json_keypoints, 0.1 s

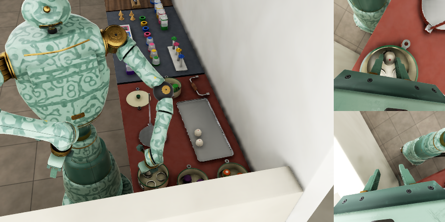R 430 -147 1159, -17 -29 -94, -86 52 0, 53. L 377 234 828, -34 -1 -94, -7 100 1, 32. Base. Camera 1200 -96 2134, -62 32 -71, 45 89 2
{"right": {"points": [450.9, -111.8, 1271.8, 461.4, -166.0, 1159.1, 398.6, -127.9, 1158.9]}, "left": {"points": [417.5, 235.6, 941.0, 375.1, 260.5, 828.5, 378.6, 208.1, 827.8]}, "base": [0.0, 0.0, 0.000]}

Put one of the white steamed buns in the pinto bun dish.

{"right": {"points": [450.6, -111.7, 1272.2, 461.1, -165.9, 1159.5, 398.3, -127.9, 1159.2]}, "left": {"points": [417.2, 234.6, 929.8, 375.2, 258.9, 817.0, 378.6, 207.7, 816.4]}}
